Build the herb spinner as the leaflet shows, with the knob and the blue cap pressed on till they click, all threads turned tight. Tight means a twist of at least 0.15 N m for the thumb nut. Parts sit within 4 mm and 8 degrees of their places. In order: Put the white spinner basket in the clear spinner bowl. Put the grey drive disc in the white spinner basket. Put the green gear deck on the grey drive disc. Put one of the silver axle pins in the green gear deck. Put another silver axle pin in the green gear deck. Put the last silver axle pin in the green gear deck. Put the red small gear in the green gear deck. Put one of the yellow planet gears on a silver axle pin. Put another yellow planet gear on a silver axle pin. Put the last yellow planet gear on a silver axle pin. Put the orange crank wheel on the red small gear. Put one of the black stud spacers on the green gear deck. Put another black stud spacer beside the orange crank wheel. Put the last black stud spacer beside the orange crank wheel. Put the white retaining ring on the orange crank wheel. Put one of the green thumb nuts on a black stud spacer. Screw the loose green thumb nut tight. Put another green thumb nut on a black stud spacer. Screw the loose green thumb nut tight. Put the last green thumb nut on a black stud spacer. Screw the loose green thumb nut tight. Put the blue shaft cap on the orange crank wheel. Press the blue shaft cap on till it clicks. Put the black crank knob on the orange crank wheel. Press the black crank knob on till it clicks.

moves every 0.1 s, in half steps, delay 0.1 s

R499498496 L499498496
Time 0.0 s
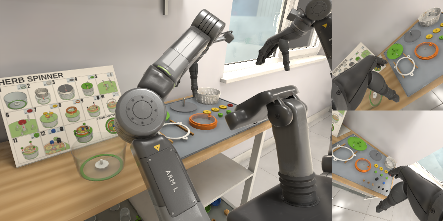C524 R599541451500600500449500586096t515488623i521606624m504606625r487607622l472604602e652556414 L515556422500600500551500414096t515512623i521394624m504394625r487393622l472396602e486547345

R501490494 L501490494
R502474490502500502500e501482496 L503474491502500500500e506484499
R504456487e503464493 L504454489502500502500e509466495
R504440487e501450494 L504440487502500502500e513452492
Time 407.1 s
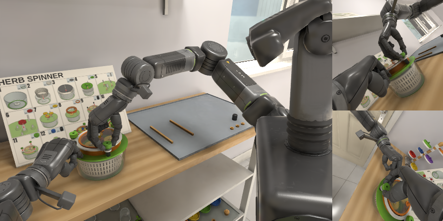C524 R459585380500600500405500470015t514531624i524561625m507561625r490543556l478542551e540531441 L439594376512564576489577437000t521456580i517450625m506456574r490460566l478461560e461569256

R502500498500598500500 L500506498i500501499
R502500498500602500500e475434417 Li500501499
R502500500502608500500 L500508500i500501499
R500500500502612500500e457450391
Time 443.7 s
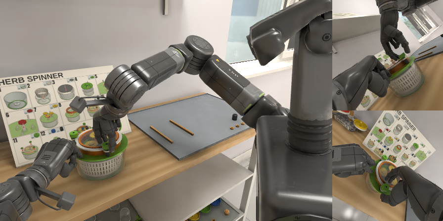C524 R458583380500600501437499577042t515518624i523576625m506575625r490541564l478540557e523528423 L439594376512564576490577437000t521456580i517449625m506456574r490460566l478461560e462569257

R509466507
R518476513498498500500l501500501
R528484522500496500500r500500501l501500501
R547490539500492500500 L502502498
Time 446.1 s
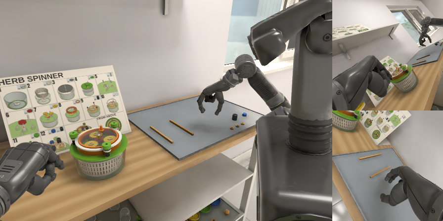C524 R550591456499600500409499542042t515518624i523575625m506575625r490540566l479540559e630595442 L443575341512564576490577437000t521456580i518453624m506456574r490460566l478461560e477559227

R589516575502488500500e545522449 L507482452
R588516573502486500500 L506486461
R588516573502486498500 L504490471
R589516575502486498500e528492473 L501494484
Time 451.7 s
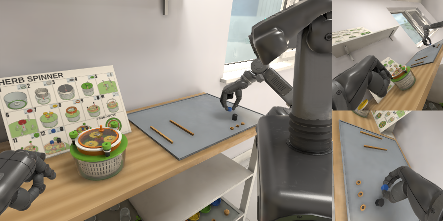C524 R573598481500600501401500516013t515530624i524559626m505558625r490541558l479541552e641589432 L444572332512564576490577436000t521456580i518453624m506456574r490460566l478461560e481559222

R403478436e471488535
R403478436500498500500
R403478434500498500500r500501499
R403480436
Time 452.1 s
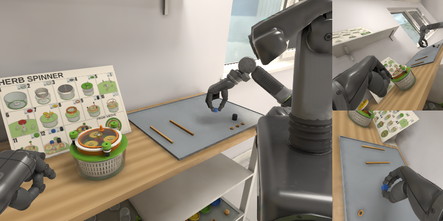C524 R551593467500600501401500514013t515530624i524559625m505558625r490542557l478542551e634584441 L444572332512564576489577436000t521456580i518453624m506456574r490460566l478461560e481559222

R405478436500498502500
R403478436500498502500e434466555
R405478436e423466554
R403478434
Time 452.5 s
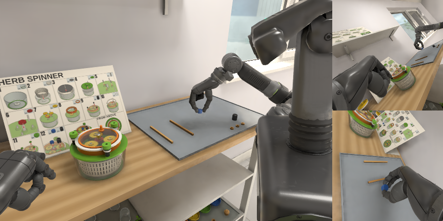C524 R534589455500600501401500513013t515530624i524559625m505558625r490543556l478542551e625579449 L444572332512564576490577436000t521456580i518453624m506456574r490460566l478461560e481559222

R403478434500498500500
R405478436
R405478436
R405478434498498502500
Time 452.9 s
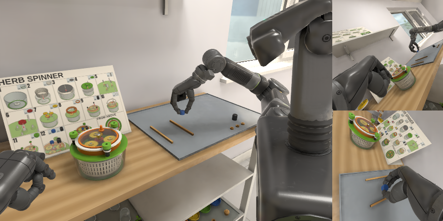C524 R514585443500600501401500512013t515530624i524559625m505558625r490543556l478542551e606570459 L444572332512564576490577436000t521456580i518453624m506456574r490460566l478461560e481560222

R405478436e389458513
R405478436500498502500e386456506
R407478436e386456498
R407480436e385460488
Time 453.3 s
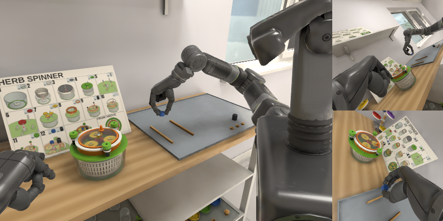C524 R494581430500600500401500511013t515530624i524559625m505558625r490543556l478542551e583561463 L444572332512564576490577436000t521456580i518453624m506456574r490460566l478461560e481559222

R405482434500498502500e387462479
R405486434
R407488436
R405492434500498500500
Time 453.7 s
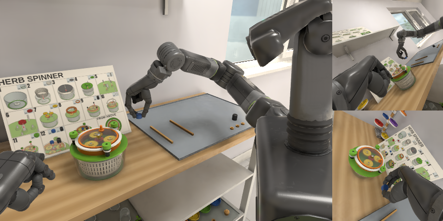C524 R472578415500600501400500510013t515530624i524559625m505558625r490543556l478542551e554552458 L443573332512564576490577436000t521456580i518453624m506456574r490460566l478461560e481560222

R405496436
R405498436e407480446
R414500441500498502500
R441502459
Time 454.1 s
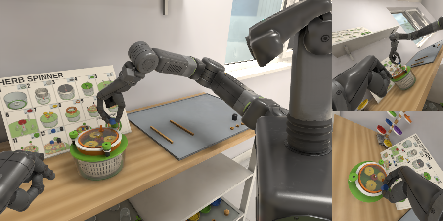C524 R454578404501600500400501509013t515530624i524559625m505558625r490543556l478542551e539549450 L443573331512564576490577437000t521456580i518453624m506456574r490460566l478461560e482560221

R468506479
R491508495
R500508502
R502504502
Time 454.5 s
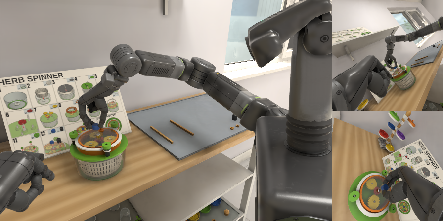C524 R445579398500600501400500508013t515530624i524559625m505558625r490543556l478542551e531548444 L443573331512564576490577437000t521456580i518453624m506456574r490460566l478461560e482560221

hold
hold
hold
hold
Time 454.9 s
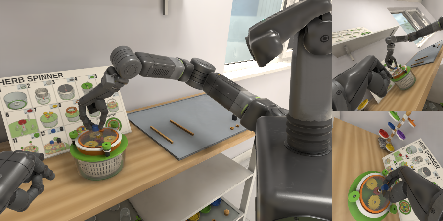C524 R445580398500600501400500508013t515530624i524559625m505558625r490543556l478542551e531549444 L444573331512564576490577437000t521456580i518453624m506456574r490460566l478461560e482560221

hold
hold
R507498503
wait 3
R502498502
hold
